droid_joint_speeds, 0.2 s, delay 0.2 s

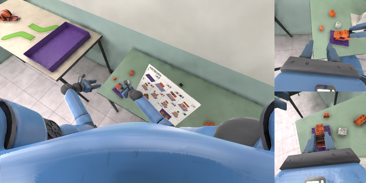R joints -38 1 83 12 -33 164, 482 128 80, 54 57 -62, 72 -69 1, 30. L joints 36 3 89 49 -84 98, 507 321 120, 55 -52 -65, -69 -72 0, 46. Torso joints 728. Base. Camera 90 0 891, 41 0 -91, 0 -100 0

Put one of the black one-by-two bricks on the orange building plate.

[0.00, 0.09, -0.18, 0.00, 0.02, 0.00, 1.00, 0.00, 0.01, -0.03, 0.00, 0.01, 0.00, 0.51, -0.001, 0.000, 0.000, 0.00]
